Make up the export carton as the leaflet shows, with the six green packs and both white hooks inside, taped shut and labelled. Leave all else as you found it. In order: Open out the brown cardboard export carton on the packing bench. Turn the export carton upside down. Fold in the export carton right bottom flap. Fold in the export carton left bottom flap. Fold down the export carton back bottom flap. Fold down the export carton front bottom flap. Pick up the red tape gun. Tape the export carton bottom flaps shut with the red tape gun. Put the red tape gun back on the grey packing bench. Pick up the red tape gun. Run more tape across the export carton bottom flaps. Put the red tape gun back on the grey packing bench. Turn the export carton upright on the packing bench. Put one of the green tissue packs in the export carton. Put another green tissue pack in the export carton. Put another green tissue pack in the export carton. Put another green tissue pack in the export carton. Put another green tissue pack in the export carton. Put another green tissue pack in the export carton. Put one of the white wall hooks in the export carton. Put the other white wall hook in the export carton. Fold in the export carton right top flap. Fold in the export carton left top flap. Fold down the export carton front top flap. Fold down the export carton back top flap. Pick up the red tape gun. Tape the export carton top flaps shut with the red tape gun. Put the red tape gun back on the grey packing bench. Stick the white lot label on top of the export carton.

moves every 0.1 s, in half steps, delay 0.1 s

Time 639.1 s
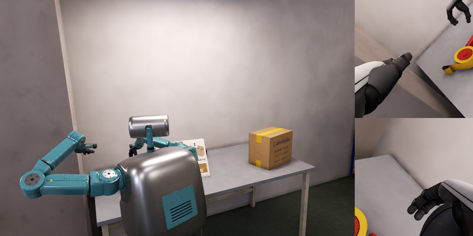C513 R408668672491600497445497584052t515514624i524580626m507580626e495645648 L357633572497600509525509404030t555396575i527356597m504347602e334619485

R554410468502488500500
R556410466502488500500
R556410466502488498500
R554410468502488498500e526452502
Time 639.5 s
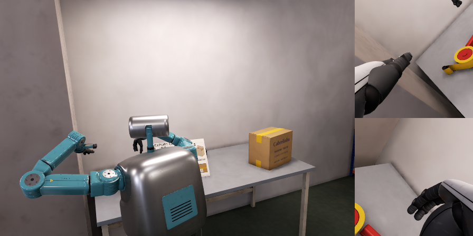C513 R420649665491600499438495579052t515514624i524580626m507580626e503638650 L357633572498600509525509404030t555396575i527356597m504347602e334619485

R554410468502486498500e530446500
R554410466504486498500e536440498
R554410466504488498500e542428492
R554410468502488498500e540430488
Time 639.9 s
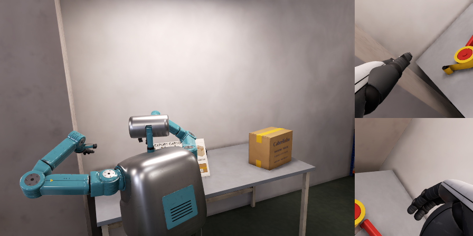C513 R432629658492600501431494572052t515514624i524580626m507580626e510627650 L357634572497600509525509404030t555396575i527356597m504347602e334619485

R554408466502488500500e544430482
R554412466502488500500e544430476 Le500502500
R554410468502488500500e540432472
R554412468502488498500e536434468
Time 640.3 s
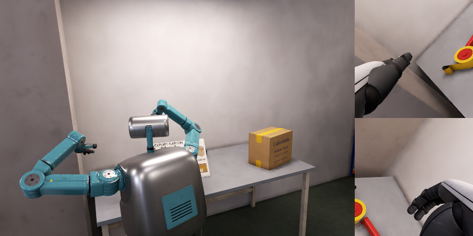C513 R444610651493600503425492565052t515514624i524580626m507580626e519611646 L357633572498600509525509404030t555396575i527356597m504347602e334619486

R552414468502488498500e530440468
R548420470502490500500e526446468
R536440478502492500500e518460474
R524462486e512474482
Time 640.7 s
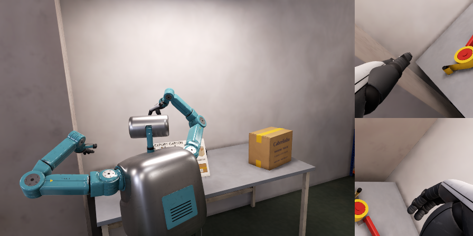C513 R455591644493600504419492558052t515514624i524580626m507580626e526598639 L357633572497600509525509404030t555396575i527356597m504347602e334619486

R510482494e506488490
hold
R500500500
hold
